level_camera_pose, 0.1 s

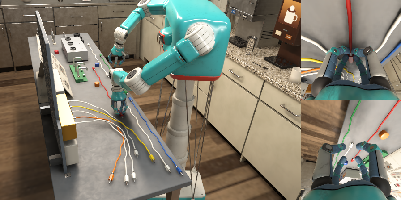R -179 750 1661, -17 97 16, -98 -17 -3, 37, tips 0 -25 123, 26 0 123, 0 25 123, -25 0 123. L -114 869 1267, 11 97 -22, 36 17 92, 12, tips 0 10 121, 10 0 121, 0 -16 122, -16 0 122. Base. Camera 881, 3 52 85, 100 -6 0
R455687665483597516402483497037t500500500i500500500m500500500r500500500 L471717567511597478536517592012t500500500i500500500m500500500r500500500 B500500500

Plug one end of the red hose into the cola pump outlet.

Rt500500501 L472715566511597478536517592000t500478484i469500474m500535473r534500473
